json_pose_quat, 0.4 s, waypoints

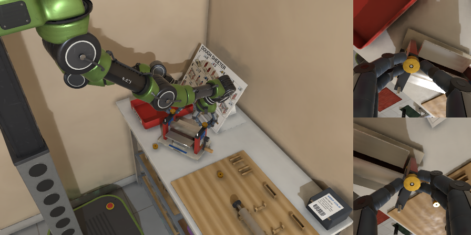R 606 -153 151, 0 0 -100, 79 -62 0, 22, tips 0 -21 144, 12 16 145, -12 18 146. L 533 5 151, -1 0 -100, 66 -75 -1, 21, tips 0 20 145, 12 -17 146, -12 -19 146. Base. Camera -94 -996 1223, 39 61 -69, 84 -55 0
{"right": {"position": [0.606, -0.153, 0.151], "rotation": [0.001, 0.899, 0.437, 0.000], "gripper": 0.022, "thumb": [0.000, -0.021, 0.144], "index": [0.012, 0.016, 0.145], "middle": [-0.012, 0.018, 0.146]}, "left": {"position": [0.533, 0.005, 0.151], "rotation": [0.003, -0.935, -0.356, 0.003], "gripper": 0.021, "thumb": [0.000, 0.020, 0.145], "index": [0.012, -0.017, 0.146], "middle": [-0.012, -0.019, 0.146]}, "base": [0.000, 0.000, 0.000]}

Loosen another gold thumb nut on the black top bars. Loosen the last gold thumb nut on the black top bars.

{"right": {"position": [0.606, -0.155, 0.151], "rotation": [0.001, 0.999, -0.042, 0.001], "gripper": 0.036, "thumb": [0.000, -0.027, 0.146], "index": [0.012, 0.026, 0.146], "middle": [-0.012, 0.026, 0.147]}, "left": {"position": [0.533, 0.003, 0.152], "rotation": [0.003, -0.991, 0.130, -0.002], "gripper": 0.036, "thumb": [0.000, 0.027, 0.145], "index": [0.012, -0.026, 0.147], "middle": [-0.012, -0.026, 0.146]}}
